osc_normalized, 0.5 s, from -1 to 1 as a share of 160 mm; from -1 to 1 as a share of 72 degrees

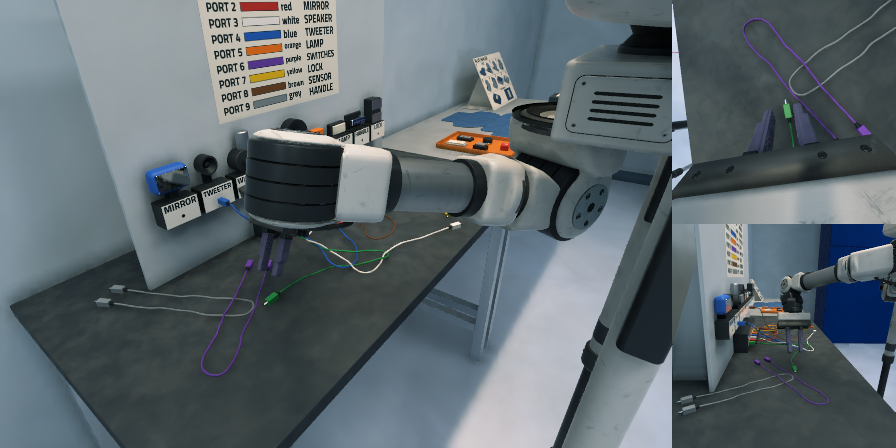R 658 158 78, -4 47 -88, 100 8 -1, 27. Base. Camera 159 556 497, 56 -68 -47, -78 -62 -4

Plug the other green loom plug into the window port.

[0.008, 0.003, -0.028, 0.000, 0.002, 0.009, 0.51, 0.000, 0.000, 0.000]
